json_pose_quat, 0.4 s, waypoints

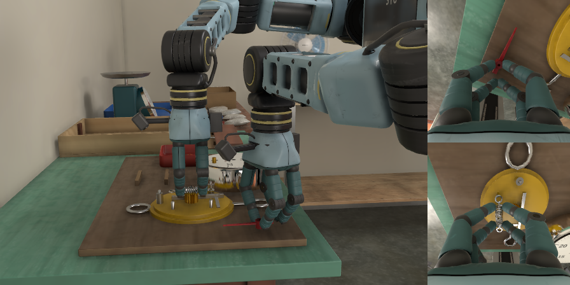R 459 49 62, 0 0 -100, -1 -100 0, 9, tips 19 -12 131, 19 13 131, -19 14 131, -19 -11 131. L 342 131 36, 0 0 -100, 42 -91 0, 8, tips 19 12 130, 19 -12 130, -19 -7 131, -19 4 131. Base. Camera 472 781 290, -7 -98 -21, -100 7 -2
{"right": {"position": [0.459, 0.049, 0.062], "rotation": [0.001, -1.000, 0.003, -0.001], "gripper": 0.009, "thumb": [0.019, -0.012, 0.131], "index": [0.019, 0.013, 0.131], "middle": [-0.019, 0.014, 0.131], "ring": [-0.019, -0.011, 0.131]}, "left": {"position": [0.342, 0.131, 0.036], "rotation": [0.002, 0.976, 0.216, 0.001], "gripper": 0.008, "thumb": [0.019, 0.012, 0.130], "index": [0.019, -0.012, 0.130], "middle": [-0.019, -0.007, 0.131], "ring": [-0.019, 0.004, 0.131]}, "base": [0.000, 0.000, 0.000]}

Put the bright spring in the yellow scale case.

{"right": {"position": [0.460, 0.051, 0.045], "gripper": 0.000, "thumb": [0.019, -0.005, 0.129], "index": [0.019, 0.000, 0.126], "middle": [-0.019, 0.000, 0.126], "ring": [-0.019, 0.002, 0.125]}, "left": {"rotation": [0.001, 0.976, 0.216, 0.002], "gripper": 0.000, "thumb": [0.019, 0.004, 0.128], "index": [0.019, 0.000, 0.124], "middle": [-0.019, 0.005, 0.124], "ring": [-0.019, -0.009, 0.124]}}
